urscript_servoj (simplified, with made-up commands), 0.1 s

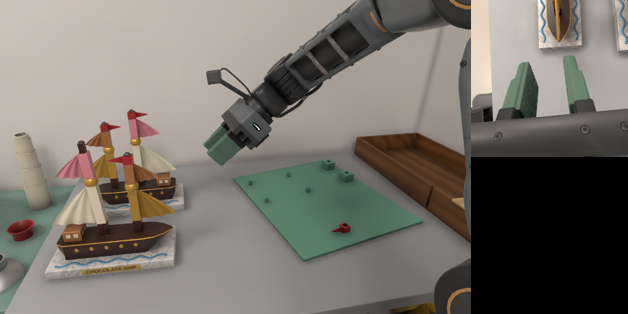R joints -16 12 110 56 60 73, 441 252 1004, -4 74 -67, 100 5 0, 30. Torso joints 412. Base. Camera -105 317 1240, 89 -17 -41, -19 -98 0
servoj([-0.2829, 0.2028, 1.9174, 0.9757, 1.0530, 1.2749])
rq_move(172)
set_torso([0.412])
set_base([0.000, 0.000, 0.0000])

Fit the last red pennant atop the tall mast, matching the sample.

servoj([-0.1385, 0.2043, 1.9934, 0.9469, 1.1220, 1.1179])
set_base([0.000, 0.000, -0.0002])
